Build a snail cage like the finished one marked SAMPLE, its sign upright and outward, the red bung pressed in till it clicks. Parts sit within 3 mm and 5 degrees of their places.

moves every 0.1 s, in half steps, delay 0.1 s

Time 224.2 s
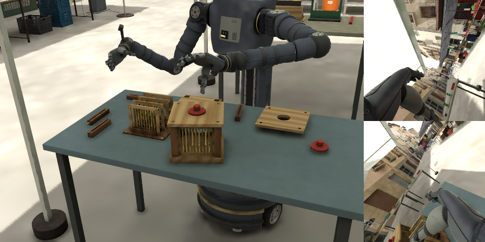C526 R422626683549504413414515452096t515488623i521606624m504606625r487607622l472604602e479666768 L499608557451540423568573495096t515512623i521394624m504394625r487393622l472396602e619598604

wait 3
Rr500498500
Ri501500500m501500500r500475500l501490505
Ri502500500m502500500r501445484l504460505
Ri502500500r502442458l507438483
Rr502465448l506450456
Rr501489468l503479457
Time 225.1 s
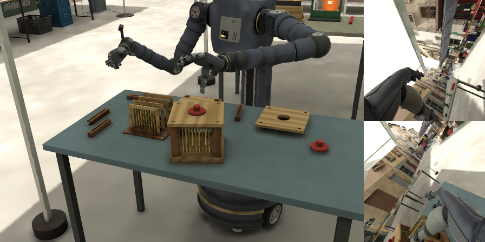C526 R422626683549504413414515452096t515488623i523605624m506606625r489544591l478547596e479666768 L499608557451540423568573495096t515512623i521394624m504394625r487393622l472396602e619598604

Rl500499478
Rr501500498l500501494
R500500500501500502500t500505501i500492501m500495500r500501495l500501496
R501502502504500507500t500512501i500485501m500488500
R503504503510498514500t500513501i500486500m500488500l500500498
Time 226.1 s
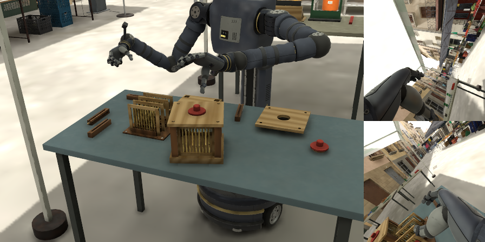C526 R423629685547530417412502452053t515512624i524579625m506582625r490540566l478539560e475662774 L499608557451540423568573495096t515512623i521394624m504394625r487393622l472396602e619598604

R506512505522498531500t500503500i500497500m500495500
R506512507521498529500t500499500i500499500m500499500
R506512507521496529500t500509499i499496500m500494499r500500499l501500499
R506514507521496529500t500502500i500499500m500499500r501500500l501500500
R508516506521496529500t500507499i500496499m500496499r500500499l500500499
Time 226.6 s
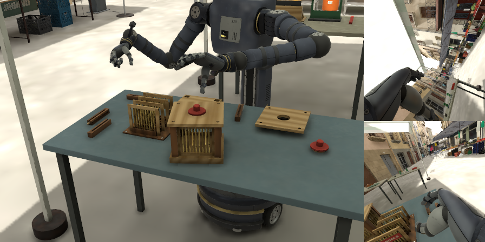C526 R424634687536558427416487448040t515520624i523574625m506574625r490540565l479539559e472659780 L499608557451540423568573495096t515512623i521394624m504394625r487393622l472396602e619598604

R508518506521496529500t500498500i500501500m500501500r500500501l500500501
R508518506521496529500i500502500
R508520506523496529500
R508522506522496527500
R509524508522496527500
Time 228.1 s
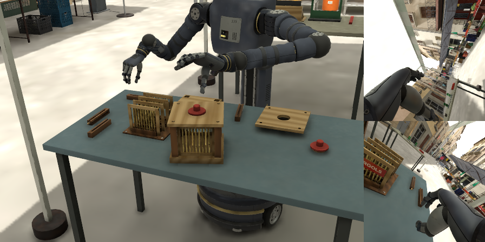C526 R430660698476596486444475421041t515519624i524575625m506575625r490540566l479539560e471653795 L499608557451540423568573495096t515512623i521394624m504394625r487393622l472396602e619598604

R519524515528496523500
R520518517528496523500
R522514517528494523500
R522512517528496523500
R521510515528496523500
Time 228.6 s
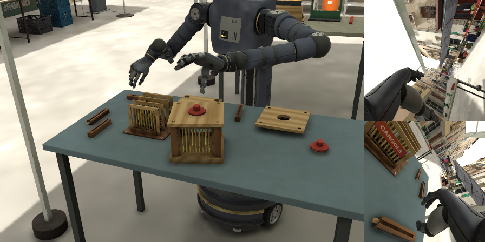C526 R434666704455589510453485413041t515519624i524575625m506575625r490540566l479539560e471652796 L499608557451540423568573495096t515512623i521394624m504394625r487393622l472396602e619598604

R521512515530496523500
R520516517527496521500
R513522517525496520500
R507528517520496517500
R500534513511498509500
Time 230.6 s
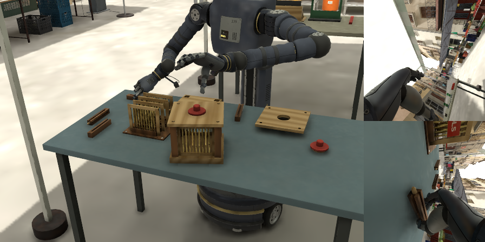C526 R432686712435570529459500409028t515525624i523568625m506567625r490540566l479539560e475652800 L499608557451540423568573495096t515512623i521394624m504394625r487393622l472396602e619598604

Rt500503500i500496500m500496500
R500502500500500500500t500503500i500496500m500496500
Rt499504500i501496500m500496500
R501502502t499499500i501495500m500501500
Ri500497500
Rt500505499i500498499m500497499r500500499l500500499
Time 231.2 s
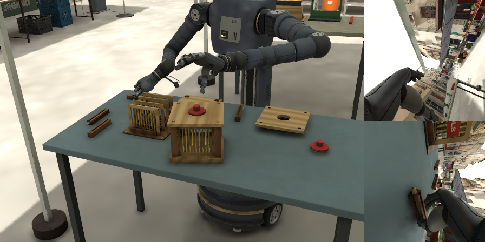C526 R432686712434570529459500409023t515526625i524563626m506564625r490540566l479539560e475652801 L499608557451540423568573495096t515512623i521394624m504394625r487393622l472396602e619598604

Rt501511498i499498499m500495499r500500497l501500497
hold
R500498500i500497499r500500497l501500497
R503480497501500498500t501508498i500496499m499495498r500500497l501500497
R510458493500502494500t501506498i500497499m499496498r500500497
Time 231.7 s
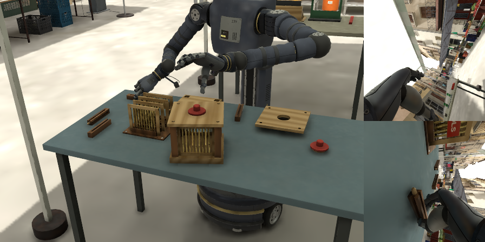C526 R432686712435570529459500409020t515528624i523563625m507563626r490540563l479539557e474652800 L499608557451540423568573495096t515512623i521394624m504394625r487393622l472396602e619598604

R533442478499504484500t501505499m500496499r500500497l500500498
R555434461501508475500t500506499r500501498l500501498
R567440451503508468500t500507499
R570450448502508464500t500508498r500501499l500501499e492532388
R573454450500508465500t500509498i500497499m499496498r500501498l500501499
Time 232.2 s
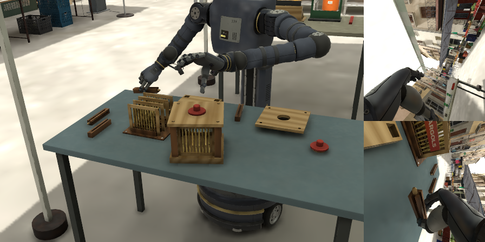C526 R446671704453582533455510411020t516528624i524563625m507563626r490541559l479540553e472659780 L499608557451540423568573495096t515512623i521394624m504394625r487393622l472396602e619598604

R573458450498508465500e492510392
R568466453495506470500t500508498i499496499r499501498l500501499e434456430
R558472462495506474500r499501499e403420461
R551474468493508475500e425426465
R564472463490508472500e458454456
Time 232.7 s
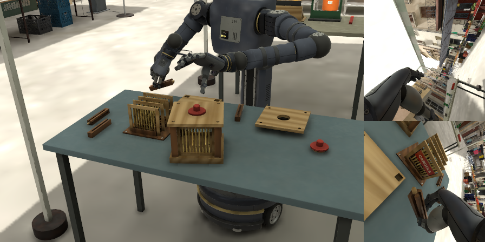C526 R465662691479592533454520413020t516528624i523563625m506563625r490542557l478542552e457648760 L499608557451540423568573495096t515512623i521394624m504394625r487393622l472396602e619598604

R577470457485508469500e479470450
R580470454480508468500e485476456
R576474455479508471500e485474463
R571478457479508471500e485472471
R565482458477506471500e488478481
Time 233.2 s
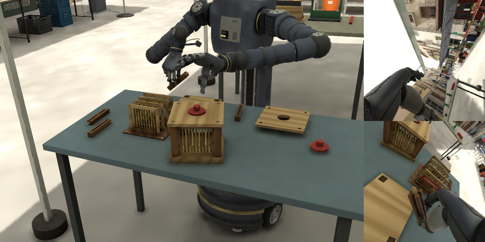C526 R487654679508598518454519413020t516528624i523563625m506563625r490542557l478542552e453640748 L499608557451540423568573495096t515512623i521394624m504394625r487393622l472396602e619597604

R561490457477506471500e502500487
R554496457477504471500
R546502457475504472500t500506498i500497499
R538506460475504472500t500506499
R533512461475502472500r500500501
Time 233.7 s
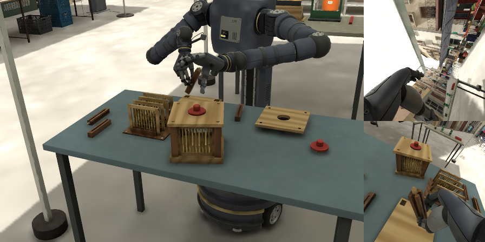C526 R503653666534594496454513412020t515528624i523563625m506563625r490542557l478542552e457646747 L499608557451540423568573495096t515512623i521394624m504394625r487393622l472396602e619598604

R526518461476502474500t500508498
R522524460476502474500t500509498r500501500
R520528463476502474500
R516532468479502477500t500508498
R513534473482502482500r500500499
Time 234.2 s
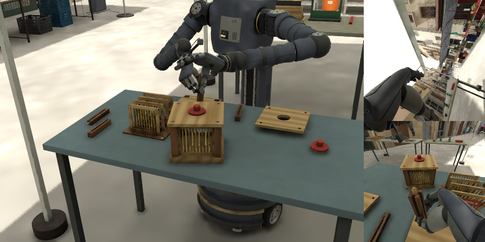C526 R511658655557579476455505411020t515528624i524563625m506563625r490543557l478542552e466656756 L499608557451540423568573495096t515512623i521394624m504394625r487393622l472396602e619598604

R510536483488500489500
R504534493494500493500
R499522498t500505499
R500510500r500500501l500499501
Ri500498500
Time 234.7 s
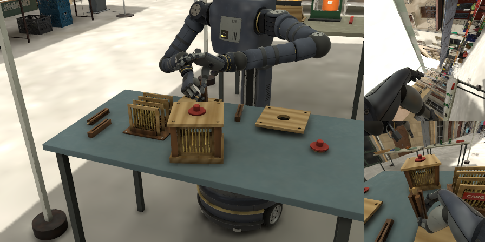C526 R513666651563572470455502411020t515528624i524563625m506563625r490543557l478542552e470660760 L499608557451540423568573495096t515512623i521394624m504394625r487393622l472396602e619598604

Rt500506499m501497499r500499502
hold
hold
R501500502498500501500
R501504502496500499500
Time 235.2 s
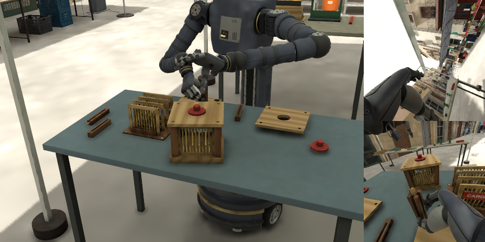C526 R513666651562572470455502411021t515528625i524563626m507563625r490542559l478541553e470660760 L499608557451540423568573495096t515512623i521394624m504394625r487393622l472396602e619598604

R501508504495500497500
R501510502496500499500
R501510502496500499500
R500510500
R500510500
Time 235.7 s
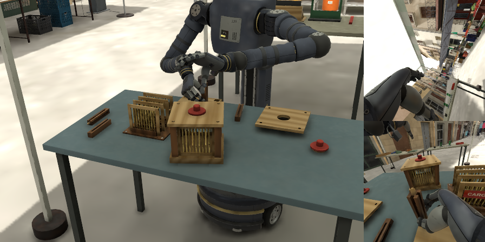C526 R513668652563570467455499411021t515528625i524563626m507563625r490542559l478541553e472661763 L499608557451540423568573495096t515512623i521394624m504394625r487393622l472396602e619598604

R502510499
R501510502
R501510502
R500510500t501506499l501500501
R500510500
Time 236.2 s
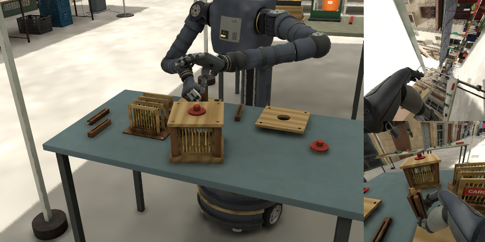C526 R513671652563570467455499411021t515528625i524563626m507563625r490542559l478541553e472662764 L499608557451540423568573495096t515512623i521394624m504394625r487393622l472396602e619598604

R500508500
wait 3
Rt500503499i500499499m500498499
R500498500t500499500i500501500m500501500
Rt500498500i500502500m500502500
Rt500497500i500503500m500503500
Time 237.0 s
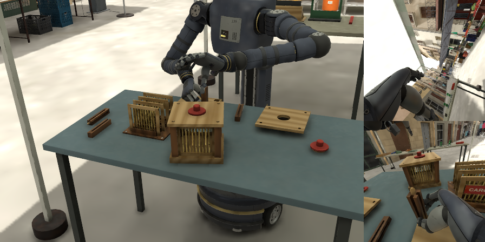C526 R513672652563570467455499411023t515527625i524564625m507564625r490542559l479541554e473662765 L499608557451540423568573495096t515512623i521394624m504394625r487393622l472396602e619598604

R500498500t500496500i500504500m500504500
R499496502t500492500i500509500m500509500r500500502l500500502
R488484508i500509500m500509500r500500503l500498503
R471472515499498504500i500506500m499506500r500500503
R447464524495492512500t500499500l501499503
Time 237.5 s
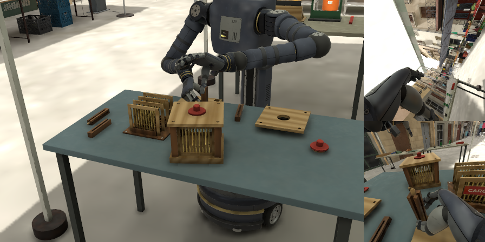C526 R512670653563570467455498411041t515519625i524574625m507574625r490542562l478539556e470660766 L499608557451540423568573495096t515512623i521394624m504394625r487393622l472396602e619598604

R426462532491486519500r500500502
R419472536491484526500r500500502
R420482534489482528500l500500501
R426490532489480528500r500499501l500500501
R427496529489482528500r500499501
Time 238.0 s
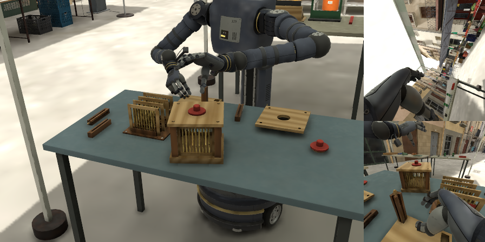C526 R491663661551580469471482406042t515518625i524575625m506575625r490541564l479539559e455644778 L499608557451540423568573494096t515512623i521394624m504394625r487393622l472396602e619598604

R425500530489482528500r500499501
R423500531489482528500
R421500529491482528500r500500501
R419500528492482529500
R417500528490482530500
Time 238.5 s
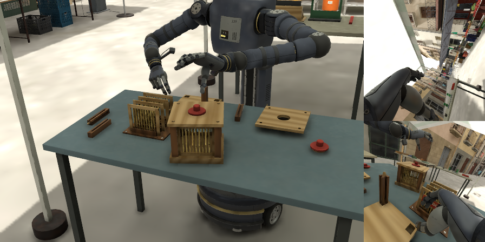C526 R469663669534589468494468405042t515518625i524575625m506575625r490540566l479539559e449630788 L499608557451540423568573494096t515512623i521394624m504394625r487393622l472396602e619598604

R415500529490482530500
R413502530492482531500
R410502528492482531500
R408502529492482531500
R406504529492484531500
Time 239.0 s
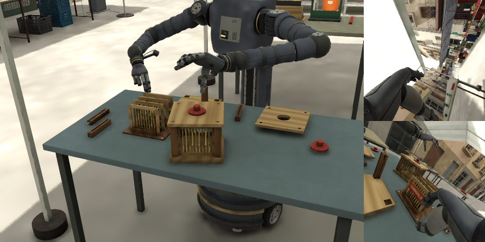C526 R443663677513592464520462410042t515518625i524575625m506575625r490540566l479539559e449627792 L499608557451540423568573495096t515512623i521394624m504394625r487393622l472396602e619598604

R405504530492484531500
R404504528492482531500e497500490
R406504527492484531500
R412502526492484529500
R425502522493486525500
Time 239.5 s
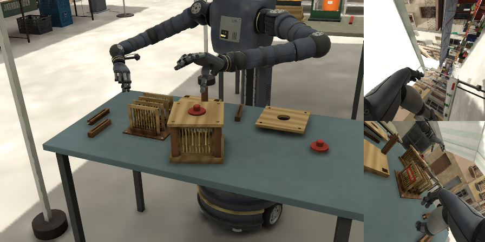C526 R416664685492590457544464417042t515518625i524575625m506575625r490540566l479539559e449628789 L499608557451540423568573494096t515512623i521394624m504394625r487393622l472396602e619597604

R440502517495490520500
R467502509
R488500503499498504500
R500500500501500502500
hold
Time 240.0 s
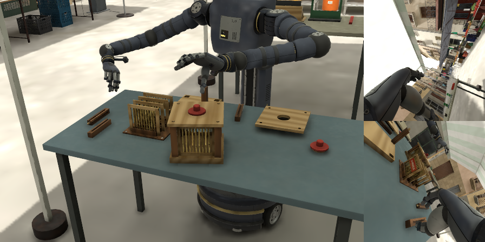C526 R405664687485587453554467422042t515518625i524575625m506575625r490540566l479539559e448629786 L499608557451540423568573495096t515512623i521394624m504394625r487393622l472396602e619597604

hold
B500500501
B504500510
B510500527
R501500496 L501502496 B516501545
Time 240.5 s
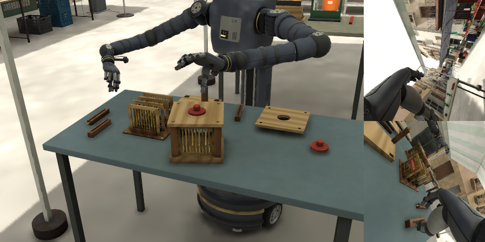C526 R405664684485587453555468423042t515518625i524575625m506575625r490540566l479539559e445629781 L502608555453540421568573496096t515512623i521394624m504394625r487393622l472396602e622597604

L504506491 B519501556
R502500491 B521501558
B520501554
B516501545
R499500504 B510500529
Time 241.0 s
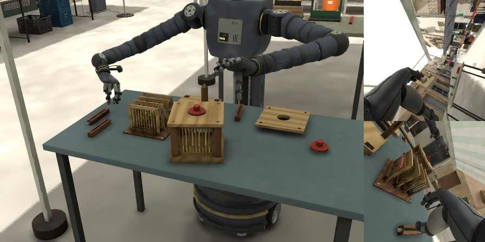C526 R413664641495587451569468436042t515518625i524575625m506575625r490540566l479539559e432629745 L535609535470540414568573510096t515512623i521394624m504394625r487393622l472396602e642597610

R500498506 L497496505 B504500511
R498498509 L495496506
hold
hold
hold
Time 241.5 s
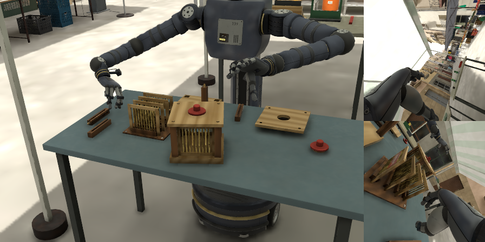C526 R415664636497587451572468438042t515518625i524575625m506575625r490540566l479539559e431629742 L540608534473540412567573512096t515512623i521394624m504394625r487393622l472396602e643597610

hold
hold
hold
R494500502498498507500
R485502500496494514500
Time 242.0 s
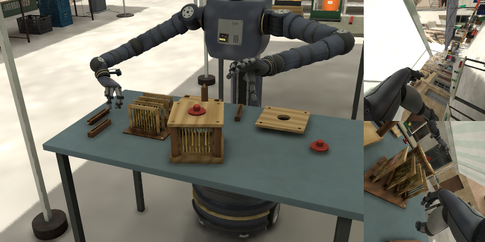C526 R415664636497587451572468438042t515518625i524575625m506575625r490540566l479539559e431629742 L540608534473540412567573512096t515512623i521394624m504394625r487393622l472396602e643597610

R477504500494490521500
R473506502491488528500
R472510504490488530500
R472512504490488530500
R470514503492488529500
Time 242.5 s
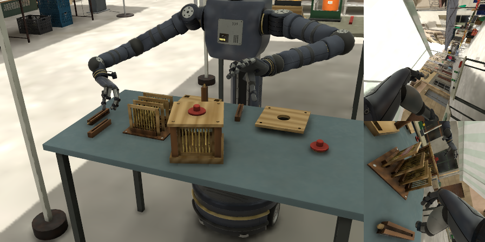C526 R408666636482581443584482448042t515518625i524575625m506575625r490540566l479539559e431629742 L540608533473540413567573512096t515512623i521394624m504394625r487393622l472396602e643598610

R468518499491488528500
R472522496491488526500
R476528495494490521500
R483530492496494514500
R490528493498498507500
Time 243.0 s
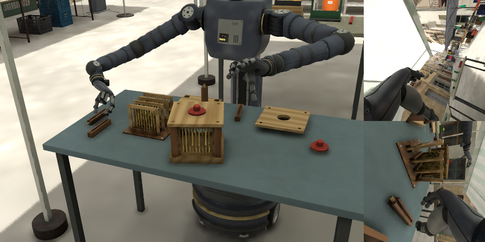C526 R400672635471570435591498458042t515518625i524575625m506575625r490540566l479539559e433632738 L540608533473540413567573512096t515512623i521394624m504394625r487393622l472396602e643597610

R494516495
hold
R500500500
hold
R500502500
R499510496
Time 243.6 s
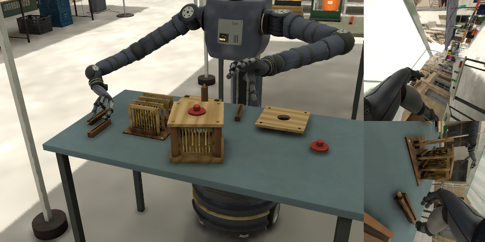C526 R399675634470569435591500459042t515518625i524575625m506575625r490540566l479539559e433633737 L540608534473540412567573512096t515512623i521394624m504394625r487393622l472396602e643597610

R498520492
R496530487
R494540485t500505500i500496500m500496500
R494538485t500506500i500495500m500495500
R495530489t500506500i500495500m500495500
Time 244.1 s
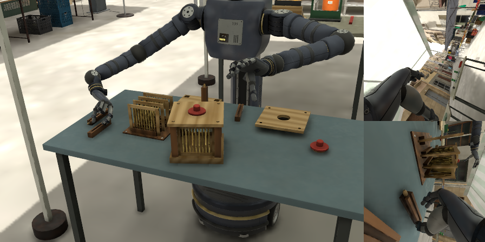C526 R397683631470570435591500459038t515521625i524573625m506573625r490540566l479539559e436636730 L540608533473540413567573512096t515512623i521394624m504394625r487393622l472396602e643598610

R496522493t500505500i500495500m500495500
R498514494t500505500i500495500m500495500
R497506497t500505500i500495500m500495500
Rt500505500i500495500m500495500
Rt500505500i500495500m500495500
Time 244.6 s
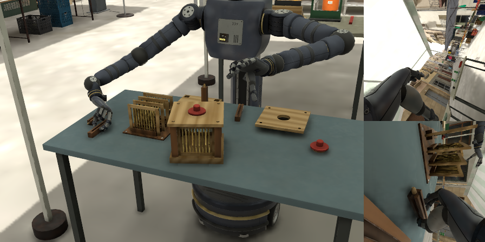C526 R397686629470569434591500459023t515528625i524566626m506566626r490540566l479539559e436637727 L540608534473540412567573512096t515512623i521394624m504394625r487393622l472396602e643597610

Rt500502500i500499500m500499500
Rt500507498i500498499m500498499r500500499
Rt500511497i500496499m500496498r500500497l501500498
Rt501509497
Rt500509498i500494499m500494498r500500497l501500497
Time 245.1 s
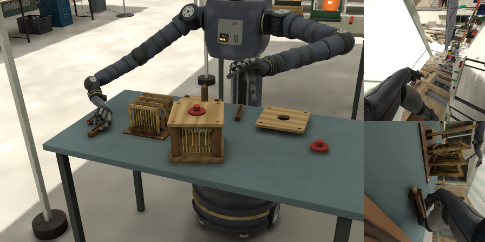C526 R397686629470569434591500459020t515530625i524565626m506565626r490540564l479539558e436637727 L540608534473540412567573512096t515512623i521394624m504394625r487393622l472396602e643598610

Rr500500497
Rr500500497l500500497
R501502502
R503482503502498499500t501510497r500500497l500501498
R506458507501496498500e485480519
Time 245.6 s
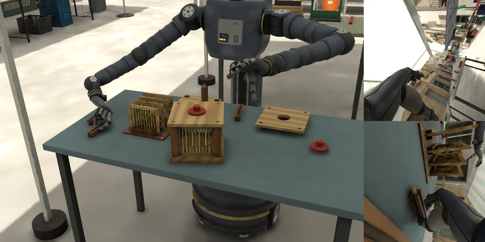C526 R397685629471570435591500459020t515529625i524564626m507564626r490540560l479539554e436637728 L540608533473540413567573512096t515512623i521394624m504394625r487393622l472396602e643598610

R520430513502492491500t501507498i499497499m500496498r500501498l500501499
R539414520503488482500l500501499
R549412525506486477500t501508498r499502500
R552418529507484475500t501509498i499496499r499501500
R554420528507484473500t501510498m499495499r500501499
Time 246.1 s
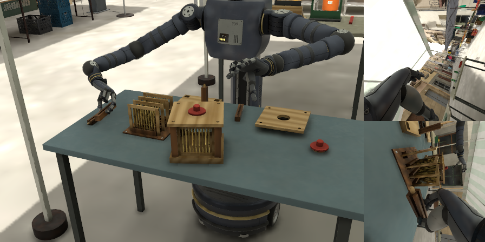C526 R408664635490576435594486469020t516529625i524564626m507564625r490542558l479541553e431630736 L540608534473540412567573512096t515512623i521394624m504394625r487393622l472396602e643598610

R556422529507484473500l500501499
R561426532509484472500i500495499e489476518
R566432533511484474500m500495498
R573442535516486475500
R578452538520490475500
